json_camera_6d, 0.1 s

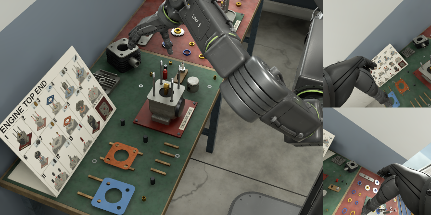R 243 -526 1414, -11 74 66, -84 -43 34, 81, tips 13 -10 103, 18 89 104, 3 90 105, -11 90 102, -24 88 86. L -24 -160 1070, 0 68 73, 93 27 -25, 81, tips 13 10 103, 18 -89 104, 3 -90 105, -11 -90 102, -24 -88 86. Base. Camera 1954, 1 -68 -73
{"right": {"position": [0.243, -0.526, 1.414], "rotation": [-0.537, 0.517, -0.666, -0.836, -0.432, 0.339], "gripper": 0.081, "thumb": [0.013, -0.010, 0.103], "index": [0.018, 0.089, 0.104], "middle": [0.003, 0.090, 0.105], "ring": [-0.011, 0.090, 0.102], "little": [-0.024, 0.088, 0.086]}, "left": {"position": [-0.024, -0.160, 1.070], "rotation": [0.370, -0.676, 0.637, 0.929, 0.272, -0.251], "gripper": 0.081, "thumb": [0.013, 0.010, 0.103], "index": [0.018, -0.089, 0.104], "middle": [0.003, -0.090, 0.105], "ring": [-0.011, -0.090, 0.102], "little": [-0.024, -0.088, 0.086]}, "base": [0.000, 0.000, 0.000]}

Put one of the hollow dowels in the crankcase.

{"right": {"position": [0.266, -0.516, 1.466], "rotation": [-0.582, 0.407, -0.704, -0.797, -0.459, 0.393], "gripper": 0.081, "thumb": [0.013, -0.010, 0.103], "index": [0.018, 0.089, 0.104], "middle": [0.003, 0.090, 0.105], "ring": [-0.011, 0.090, 0.102], "little": [-0.024, 0.088, 0.086]}, "left": {"position": [-0.024, -0.160, 1.070], "rotation": [0.370, -0.676, 0.637, 0.929, 0.273, -0.250], "gripper": 0.081, "thumb": [0.013, 0.010, 0.103], "index": [0.018, -0.089, 0.104], "middle": [0.003, -0.090, 0.105], "ring": [-0.011, -0.090, 0.102], "little": [-0.024, -0.088, 0.086]}, "base": [0.000, 0.000, 0.000]}
